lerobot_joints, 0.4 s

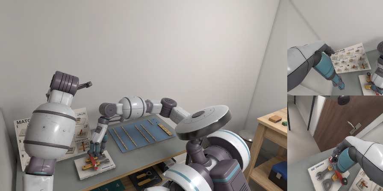R joints 132 14 -81 92 115 -67 -34, 631 232 129, 1 2 -100, -34 94 2, 20, tips 22 37 153, 34 78 154, 9 78 154. L joints 144 68 -54 106 82 -96 38, 659 397 449, 24 -8 -97, -97 -4 -24, 119, tips 22 14 152, 30 -130 154, 6 -130 154. Torso joints 272. Base. Camera -164 690 884, 64 -65 -40, -70 -71 3
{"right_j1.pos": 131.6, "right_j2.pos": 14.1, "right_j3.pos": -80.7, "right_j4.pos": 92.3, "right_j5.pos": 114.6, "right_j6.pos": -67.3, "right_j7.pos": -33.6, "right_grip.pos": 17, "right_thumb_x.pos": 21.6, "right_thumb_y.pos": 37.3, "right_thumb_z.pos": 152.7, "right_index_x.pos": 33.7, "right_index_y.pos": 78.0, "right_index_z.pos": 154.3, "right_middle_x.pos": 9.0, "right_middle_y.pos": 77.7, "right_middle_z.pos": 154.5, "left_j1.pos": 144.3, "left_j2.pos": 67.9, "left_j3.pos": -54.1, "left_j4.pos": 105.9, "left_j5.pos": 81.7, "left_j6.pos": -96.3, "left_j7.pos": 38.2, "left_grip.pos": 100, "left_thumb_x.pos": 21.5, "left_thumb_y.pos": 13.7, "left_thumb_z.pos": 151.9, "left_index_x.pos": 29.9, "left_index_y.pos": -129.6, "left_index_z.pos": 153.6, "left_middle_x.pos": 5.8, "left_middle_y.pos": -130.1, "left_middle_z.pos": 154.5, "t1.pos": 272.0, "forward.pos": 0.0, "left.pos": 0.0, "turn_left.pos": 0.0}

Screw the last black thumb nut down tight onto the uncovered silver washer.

{"right_j1.pos": 129.7, "right_j2.pos": 8.7, "right_j3.pos": -80.6, "right_j4.pos": 86.8, "right_j5.pos": 116.8, "right_j6.pos": -71.0, "right_j7.pos": -44.2, "right_grip.pos": 4, "right_thumb_x.pos": 22.6, "right_thumb_y.pos": 53.6, "right_thumb_z.pos": 148.0, "right_index_x.pos": 32.3, "right_index_y.pos": 69.5, "right_index_z.pos": 151.4, "right_middle_x.pos": 8.0, "right_middle_y.pos": 69.0, "right_middle_z.pos": 150.5, "left_j1.pos": 144.3, "left_j2.pos": 67.9, "left_j3.pos": -54.0, "left_j4.pos": 106.0, "left_j5.pos": 81.8, "left_j6.pos": -96.2, "left_j7.pos": 38.2, "left_grip.pos": 100, "left_thumb_x.pos": 21.5, "left_thumb_y.pos": 13.7, "left_thumb_z.pos": 151.9, "left_index_x.pos": 29.9, "left_index_y.pos": -129.6, "left_index_z.pos": 153.6, "left_middle_x.pos": 5.8, "left_middle_y.pos": -130.1, "left_middle_z.pos": 154.5, "t1.pos": 272.3, "forward.pos": -0.1, "left.pos": -0.1, "turn_left.pos": 0.0}
